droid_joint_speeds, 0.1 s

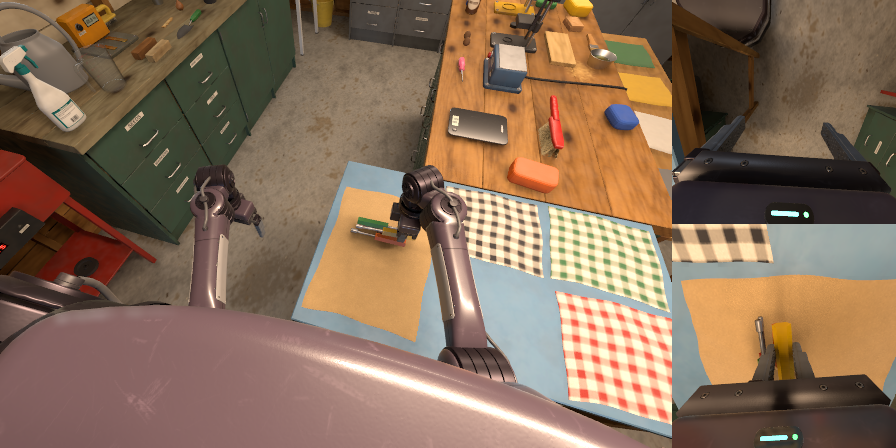R joints 18 -8 -13 78 -25 -98 -53, 518 -56 959, 0 0 -100, -100 -5 0, 24. L joints 2 1 25 94 -2 -96 -23, 433 387 927, 0 0 -100, 0 100 0, 110. Torso joints 916. Base. Camera 121 20 1611, 50 14 -86, 27 -96 0

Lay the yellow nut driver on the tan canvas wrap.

[0.09, 0.01, -0.17, -0.28, 0.17, 0.25, 0.22, 1.00, -0.01, 0.00, 0.00, 0.01, 0.00, 0.00, 0.00, 0.00, 0.000, 0.000, 0.000, 0.00]
